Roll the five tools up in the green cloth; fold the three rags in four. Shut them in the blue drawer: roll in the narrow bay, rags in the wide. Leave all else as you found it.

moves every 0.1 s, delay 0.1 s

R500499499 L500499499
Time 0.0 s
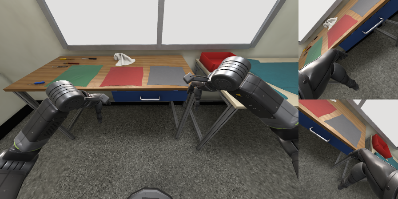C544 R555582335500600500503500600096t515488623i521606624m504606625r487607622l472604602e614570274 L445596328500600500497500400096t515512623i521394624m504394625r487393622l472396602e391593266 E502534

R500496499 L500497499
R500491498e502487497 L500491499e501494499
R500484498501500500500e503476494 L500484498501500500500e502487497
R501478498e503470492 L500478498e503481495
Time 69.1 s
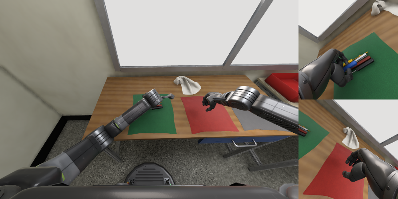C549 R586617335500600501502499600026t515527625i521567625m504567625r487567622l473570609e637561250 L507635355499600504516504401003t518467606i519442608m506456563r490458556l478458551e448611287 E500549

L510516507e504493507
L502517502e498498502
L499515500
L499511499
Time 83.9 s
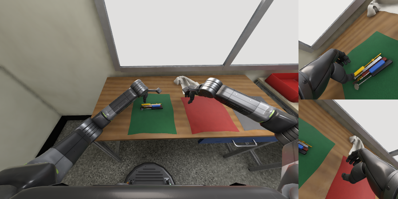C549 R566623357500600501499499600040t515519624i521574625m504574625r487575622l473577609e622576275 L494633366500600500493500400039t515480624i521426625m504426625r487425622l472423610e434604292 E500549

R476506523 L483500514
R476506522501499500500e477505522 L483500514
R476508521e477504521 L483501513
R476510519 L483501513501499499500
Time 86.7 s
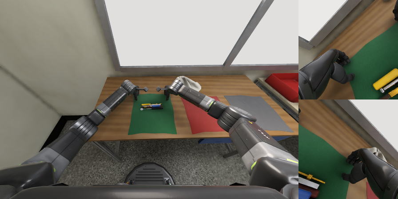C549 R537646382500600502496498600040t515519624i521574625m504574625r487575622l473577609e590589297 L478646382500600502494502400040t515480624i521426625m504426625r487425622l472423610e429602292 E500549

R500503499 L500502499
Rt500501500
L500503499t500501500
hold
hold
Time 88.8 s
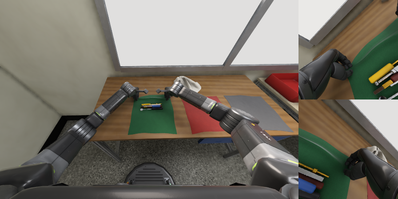C549 R537646379499600502496498600006t514535624i521559625m504553625r487553622l472555610e592590295 L478646378501600502493502400003t515465624i521447626m504447626r487449622l472445610e427605290 E500549

Rt501504500i500496500m500495500r500494500l501494500 Lt500495500i500506499m500505500l500506499
Rt501504500i500496500m500495500 L499503498t500494500m500506500
Rt501505500i500496500m500496500 Lt500497499i499503499m500501499
R500502498t501506500i500495500 Lt502485495i499509496m500504497
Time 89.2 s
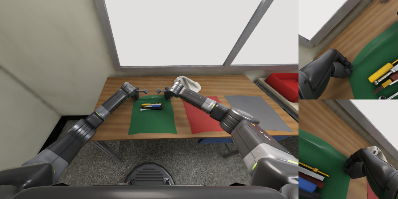C549 R537646378499600502496498600000t514537625i521555625m504549626r487548622l473550610e592590295 L478646378501600502493502400000t514464626i522450626m504451626r487453621l472451609e427604290 E500549

Rt501507500i500495500 Lt503474490i498515494m500507496
Rt501508499i500495499 Lt504467486i498518492m501510496
R501503499t500508499i500495499l500499500 Lm501509496
Rt501509497m500497499 L499501499t505476488
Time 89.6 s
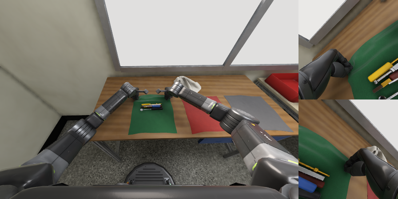C549 R537646378500600502496498600000t514540626i521551626m504548626r487547622l473550610e592590295 L478646378501600502493502400000t513454623i521454624m504453625r487453621l472451609e427605290 E500549

R501503499t502520492i499491496m501494497
Rt504529486i498485493m501492495
Rt504529485i498484492m501492495
Ri498483493m501493496
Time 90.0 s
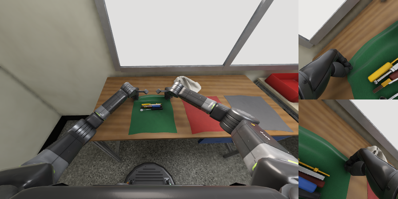C549 R536646378499600502496498600000t514546624i520551626m503546625r487547622l473549610e592590295 L478646378501600502493502400000t512454622i520454624m503453625r487453621l472451609e427605290 E500549

Rt505526487
Lt506478489
hold
hold
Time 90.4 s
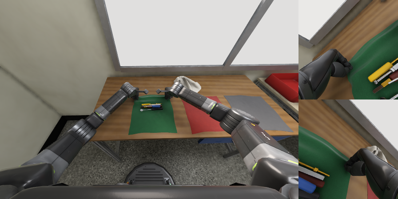C549 R537646378500600502496498600000t515545624i521551626m505546625r487547622l473549610e592590295 L478646378501600502493502400000t512454622i520454624m503453625r487453621l472451609e427605290 E500549

R500498498 L499498498
R500493497 L499494498
R500489497 L499489498
R500487497 L499486497
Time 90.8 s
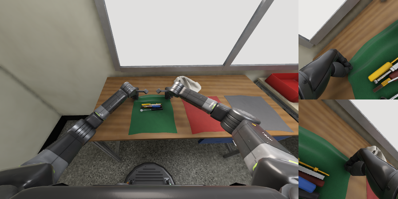C549 R537644377500600502496498600000t515546624i521551626m505546625r487547622l473549610e593589294 L478644377500600502494502400000t512454622i520454624m503452625r487453621l472451609e427604290 E500549

R500489497 L499488497
R499491498 L500491497
hold
R500498499t500498500i500499499m499505500r500504500l500504500
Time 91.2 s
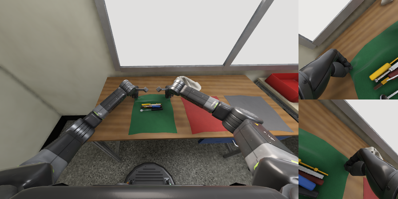C549 R537641377500600502496498600000t515546624i521551626m505546625r487547622l473549610e594588295 L478641376501600502494502400000t512454622i520454624m503452625r487453621l472451609e426604290 E500549

Rt500497501m498505501 Lt504499500i500499500m501499499r500496500l501496500
Rt500499500 Lt502502500i501497501m500498500
Rt500503498i500499499m499502500 Lt502502500i502498501m500498500
Rt501503499i501501500m500501500 Lt501502500i501500500
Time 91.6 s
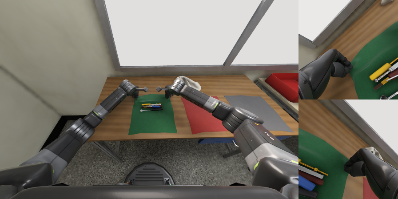C549 R537641377500600502496498600000t514541625i521549625m504550626r487551622l473552610e594588295 L478641376501600502494502400000t513455622i521450625m503450625r487450621l473448609e426604290 E500549

Rt501503499m500500499
Rt501504499m500499500
Rt501503499m500499500 Li500499500
hold
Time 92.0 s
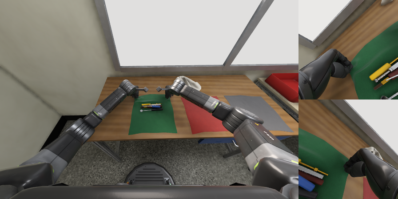C549 R537641377500600502496498600000t513541624i522549625m503550625r487551622l473553610e594588295 L478641376501600502494502400000t513455622i522450625m503450625r487449621l473447609e426604290 E500549

Lt500502500
R499498499
Lm499499501
Lt500502500i501500500
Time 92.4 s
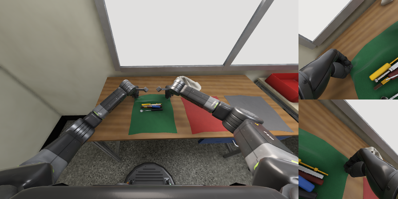C549 R537641377500600502496498600000t513541624i522549625m504550625r487551622l473553610e594588295 L478641376501600502494502400000t513456622i523450625m503450625r487449621l473447609e426604290 E500549

hold
R500499499
Lm501500499
Lt502492497i499505498m501503498
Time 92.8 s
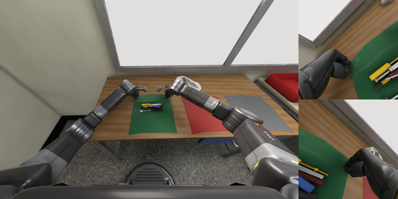C549 R537640377500600502496498600000t513541624i522549625m504550625r487551622l473553610e594588295 L478641376501600502494502400000t513457622i524450625m502449626r487449621l473447609e426604290 E500549

Lt503482492i498510496m501505497
Lt503478490i498512495m501507497
Lt502489495i498506497m501504498
Lt500501501i498498501m501502499
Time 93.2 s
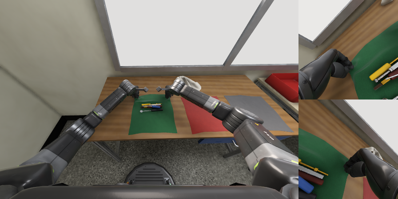C549 R537641377500600502496498600000t513541624i522549625m504550625r487551622l473553610e594588295 L478641376501600502494502400000t514447618i525456623m503450625r487449621l473447609e426604290 E500549

Lt499510504i498494503m501500500
Li499496502
Lt499509503i500498501
hold
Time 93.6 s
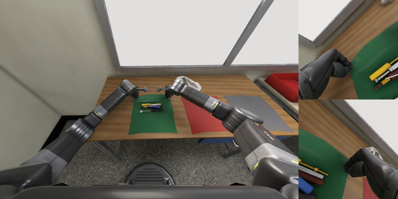C549 R537641377500600502496498600000t513541624i522549625m504550625r487551622l473553610e594588295 L478641376501600502494502400000t514449619i523451625m503449626r487449621l473447609e426604290 E500549

Lt498509502i501498501
Rt501502499
Li501497501
Rt501503499 Lt497509502i502496501
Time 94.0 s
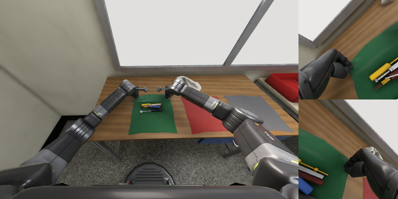C549 R537641377500600502496498600000t513541624i522549625m504550625r487551622l473553610e594588295 L478641376501600502494502400000t514450618i523452625m503450625r487449621l473447609e426604290 E500549

Ri501503501
Rt501496500i501509502m500507501r500507501l498507501 Lt496515503i503491502m499493501r500494501l498495502
Rt500478502i503526504m500519503r499523502l497521503 Lt496529504i503477504m499484502r499480502l498484502
Rt501464501i501539501m500535501r499534501l498534500 Lt496539503i504462504m499467503r499470501l499474501
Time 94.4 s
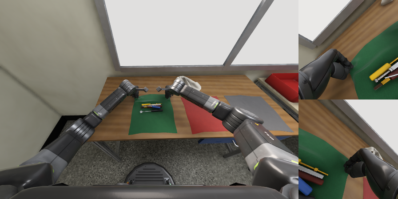C549 R537641377500600502496498600000t514539624i522552626m503554626r487555622l471557610e594588295 L478641376501600502494502400000t513454618i525450625m503449625r487446622l472444610e426604290 E500549

Rt500466499i500533500m501533499r501532498l501527498 Lt499532501i501469502m501477500r501477500l500478500
Ri498516497l501516497 Lt501517500i499485499m501486498l500486499
Ri498509497m500509498l502509497 Lt502506501i498495498m501493498r501494499l502491498
Rt500498500 Lt502499501i498496498
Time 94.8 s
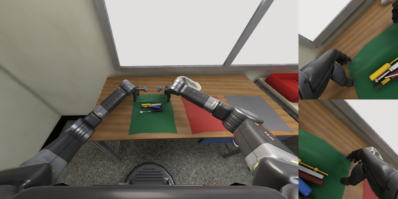C549 R537641377500600502496498600071t514503624i522587627m504589626r488591621l471589609e594588295 L478641376501600502494502400056t511492622i526421630m503421626r488419622l471418610e426604290 E500549

Rt501500500r500501500 Lt502499501i497494497
Ri500501500 Li498496498
Rt501501500 Lt501500501
Li499500499
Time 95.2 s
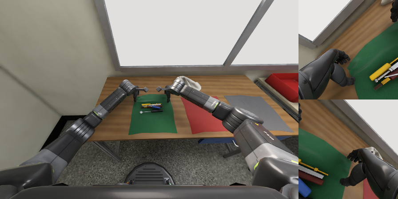C549 R537641377500600502496498600074t515502624i522592626m504591625r488592621l472592608e594588295 L478641376501600502494502400060t513491623i523416627m504416625r488416622l473414609e426604290 E500549

Lt501499501
L499498499
R500498500 Lt501499501i499501500
hold
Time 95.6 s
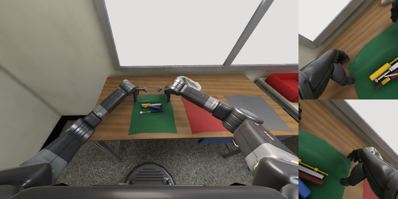C549 R537641377500600502496498600074t515502624i522592626m504591625r488592621l472592608e594588295 L478641376501600502494502400059t514490624i522416626m504416625r488416622l473414609e426604290 E500549

R499498500 L500498498
R499498500
L500498498
R500498500
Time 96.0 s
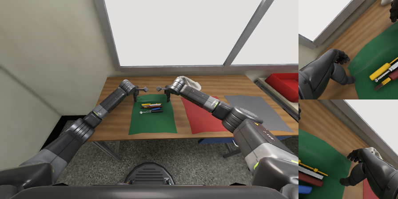C549 R537640377500600502496498600074t515502624i522592626m504591625r488592621l472592608e594588295 L478640376501600502494502400058t514490625i521417626m504416625r488416622l473414609e426604290 E500549

hold
R499498500499500499500 L499498498
R499498500
hold
R500498500 L500498498499500501500
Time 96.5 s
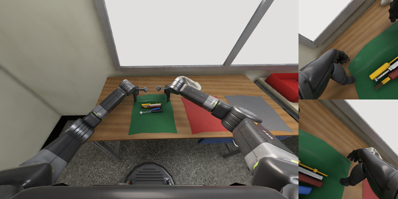C549 R537640378500600501496499600074t515502624i522592626m504591625r488592621l472592608e593588295 L478640376501600502494502400058t514490625i521417626m504416625r488416622l473414609e425604290 E500549

R500497500
L500498499500500500500
R499498500 L500498499
hold
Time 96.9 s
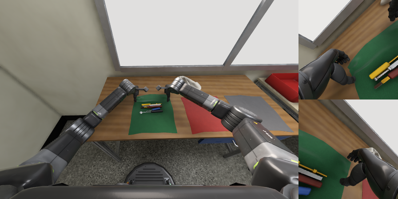C549 R537640378501600501496499600074t515502624i522592626m504591625r488592621l472592608e593587296 L477640375500600501494501400058t514490625i521417626m504416625r488416622l473414609e425603290 E500549

R499498500 L500498498
hold
R500498500 L499498498
hold
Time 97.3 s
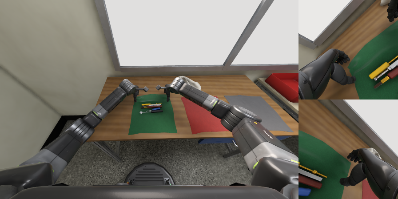C549 R536639378501600501496499600074t515502624i522592626m504591625r488592621l472592608e592587296 L478639375500600501494501400058t514490625i521417626m504416625r488416622l473414609e425604290 E500549

hold
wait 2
R500500499 L500501498
R500503499 L501503498
R500506498 L501505498
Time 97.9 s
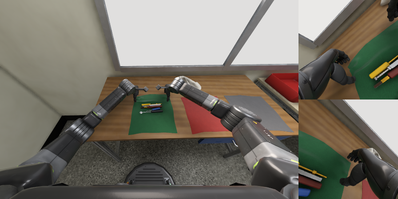C549 R537639379501600501496499600074t515502624i522592626m504591625r488592621l472592608e592588296 L478640375500600501494501400058t514490625i521417626m504416625r488416622l473414609e425604290 E500549

R500507498 L502507497
R500508498500499501500 L502509497
R499508498 L501508497
R500506498500500500500 L501506498
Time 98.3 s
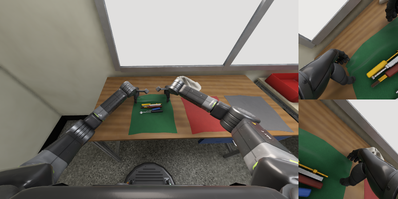C549 R537643378500600501495499600074t515502624i522592626m504591625r488592621l472592608e592589295 L478643374500600501494501400058t514490625i521417626m504416625r488416622l473414609e426605289 E500549

R499504498 L501504498
L500502498
hold
hold
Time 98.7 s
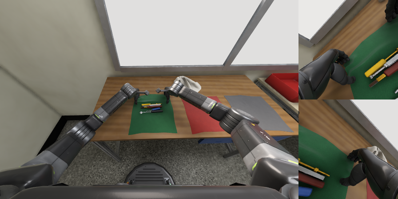C549 R536645378500600501496499600074t515502624i522592626m504591625r488592621l472592608e592590295 L479645374500600501494501400058t514490625i521417626m504416625r488416622l473414609e426606288 E500549

Lt501498500m500501500r500504500l500505500
Lt501493500i500503500m500502500r500505500
Lt501490499i500505499m500503499l500505500
Lm500504499r500504500l500503500
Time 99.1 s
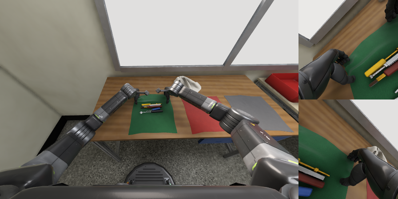C549 R536645378500600501496499600074t515502624i522592626m504591625r488592621l472592608e592590295 L479645374500600501494501400050t515484625i521420626m504418625r488421622l473419609e426606288 E500549

Lt500505500i500497500m500499500r500496500l500497500
Lt499509500r500495500
Lm500497501
Ll500497500
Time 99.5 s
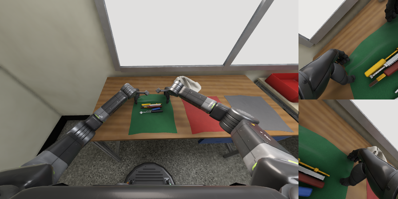C549 R536645378500600501496499600074t515502624i522592626m504591625r488592621l472592608e592590295 L479645374500600501494501400055t515488624i521417626m504418625r488417622l473417609e426606288 E500549

Lt500501500
L500499499
R499500499 L500501499
R499502499 L500502499
R500503499 L500502499
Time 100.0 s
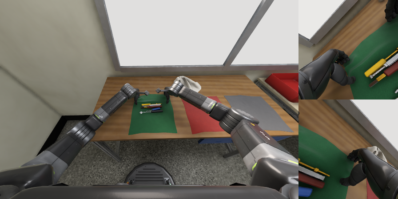C549 R536645378500600501496499600074t515502624i522592626m504591625r488592621l472592608e592590295 L479646374500600501494501400058t515490624i521417626m504417626r488417622l473414609e426606288 E500549

R500503499 L500502499
R500503499 L500503499
Ri499499500m500501501
R500504499 Lm501499500
